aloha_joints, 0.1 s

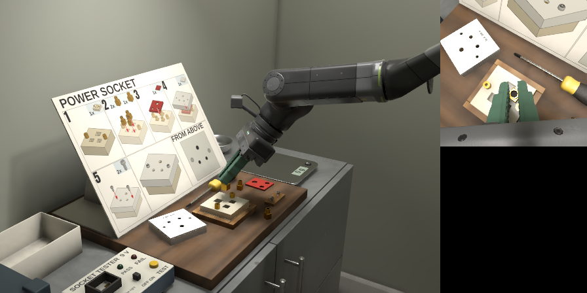R joints -21 38 64 27 49 132, 682 266 105, 34 51 -79, 83 -55 1, 10. Torso joints 263. Camera -58 892 550, 72 -59 -36, -63 -78 1
[-0.375, 0.663, 1.109, 0.475, 0.858, 2.308, 0.09, 0.263]

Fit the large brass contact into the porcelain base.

[-0.384, 0.697, 1.079, 0.517, 0.874, 2.241, 0.00, 0.263]
